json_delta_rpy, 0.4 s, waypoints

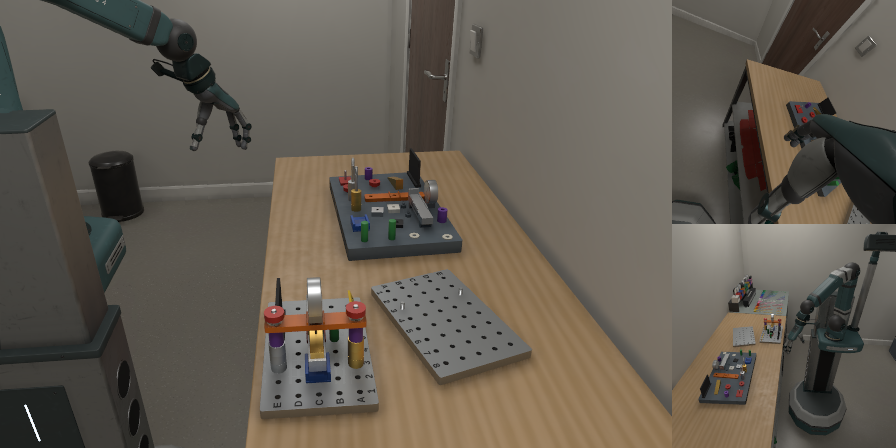R 310 -279 222, -12 15 -98, 63 -76 -19, 96, tips 15 -12 123, 21 106 124, 4 106 125. Base. Camera -805 -452 596, 88 -6 -46, -8 -100 -2

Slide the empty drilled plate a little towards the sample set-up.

{"arm": {"position": {"x": 0.6, "y": 0.1, "z": -0.2}, "rotation": {"roll": 0.1, "pitch": 0.0, "yaw": 0.1}, "thumb": {"thumb_x": 0.0, "thumb_y": 0.1, "thumb_z": 0.0}, "index": {"index_x": 0.0, "index_y": -0.1, "index_z": 0.0}}, "base": {"forward": -119.6, "left": -0.1, "turn_left": -0.1}}
